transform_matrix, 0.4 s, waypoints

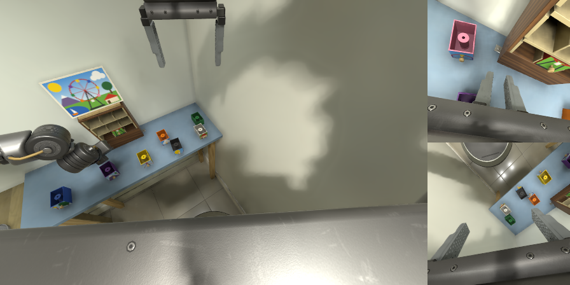R 440 30 480, 0 0 -100, 0 100 0, 110. L 466 467 81, 57 31 -77, 62 -77 15, 20. Base. Camera 121 -4 637, 55 -3 -84, -6 -100 0
right matrix: -1.000 0.000 0.000 0.440 0.000 1.000 0.000 0.030 0.000 0.000 -1.000 0.480; gripper: 0.110
left matrix: 0.548 0.616 0.566 0.466 0.554 -0.774 0.306 0.467 0.627 0.146 -0.765 0.081; gripper: 0.020
base: 0.000 0.000 0.000

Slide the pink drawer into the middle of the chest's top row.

left matrix: 0.537 0.723 0.434 0.432 0.561 -0.690 0.456 0.528 0.630 -0.001 -0.777 0.066; gripper: 0.023
